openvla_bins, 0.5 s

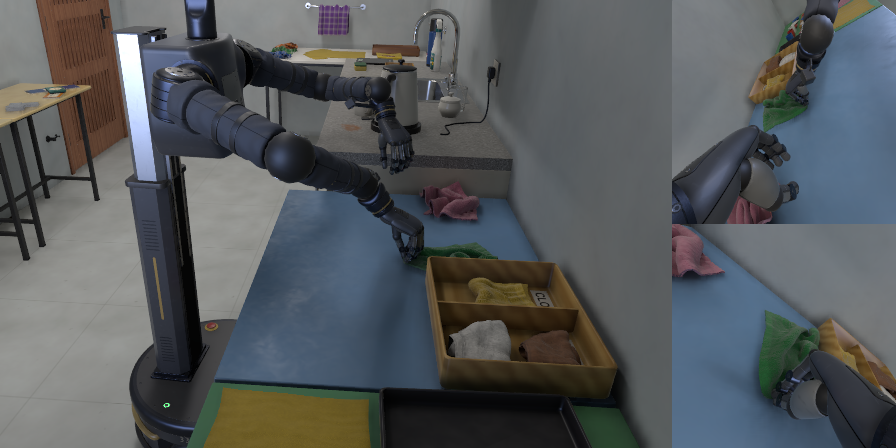R 178 74 1360, 5 91 42, 99 1 -15, 0, tips 16 40 125, 24 45 124, 3 51 126, -12 47 121, -28 49 109. L 151 -161 1539, -2 90 43, -46 -39 80, 30, tips 15 -24 125, 21 -69 125, 4 -69 125, -13 -70 122, -28 -72 109. Base. Camera 670, 2 -90 -43

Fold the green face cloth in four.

129 123 127 128 128 127 1 128 128 128 128 128 128 128 128 128 128 128 128 128 128 128 128 128 128 128 128 128 81 128 128 128 128 128 128 128 128 128 128 128 128 128 128 128 128 128 128
